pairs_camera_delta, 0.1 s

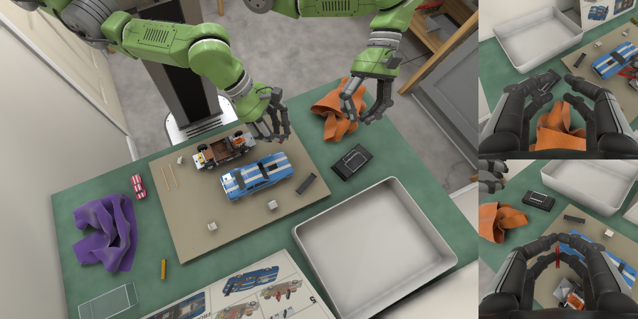R 101 -65 571, 62 55 55, -47 83 -30, 0, tips 18 -6 146, 18 7 146, -18 8 147, -18 -9 146. L 290 -104 555, -12 92 38, -98 -17 10, 16, tips 18 16 147, 18 -16 146, -18 -16 146, -18 16 146. Base. Camera 643, -3 -35 -94

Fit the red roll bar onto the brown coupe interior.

R: position x=-49 y=+7 z=+0 rotation rx=-0.1 ry=+3.2 rz=+10.6 thumb thumb_x=+0 thumb_y=+2 thumb_z=-1 index index_x=+0 index_y=-3 index_z=-2 middle middle_x=+0 middle_y=-5 middle_z=-2 ring ring_x=+0 ring_y=+6 ring_z=-2 | L: position x=+0 y=+0 z=+0 rotation rx=+0.0 ry=+0.1 rz=-0.1 grip=-1 index index_x=+0 index_y=+0 index_z=+0 middle middle_x=+0 middle_y=+0 middle_z=+0 ring ring_x=+0 ring_y=+0 ring_z=+0 | base forward=+0 left=+0 turn_left=+0.0
